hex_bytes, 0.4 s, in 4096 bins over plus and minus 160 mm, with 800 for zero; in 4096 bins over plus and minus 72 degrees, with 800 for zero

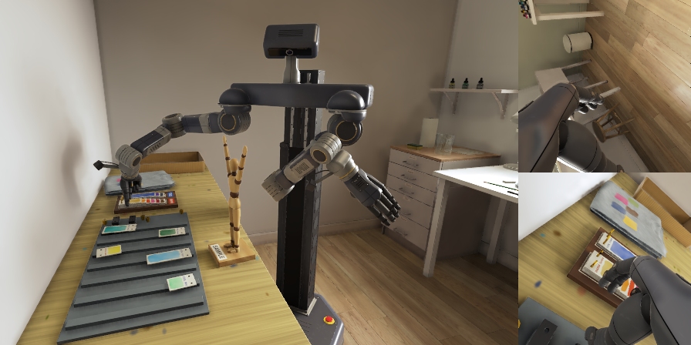R -522 452 1178, -7 100 1, -35 -4 94, 56, tips 15 11 124, 24 82 126, 6 83 126, -10 40 66, -22 39 60. L 343 348 857, 58 65 49, -41 -29 87, 96, tips 15 12 123, 21 -106 124, 4 -106 125, -13 -107 122, -28 -104 102. Base. Camera 533, 0 27 96, 100 -1 0

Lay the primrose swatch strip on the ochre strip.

8AE37C7DB8067E57CF69D800800800800800800800800800800800800800800800800800800800800800000800800800800800800800800800800800800800800800800800800
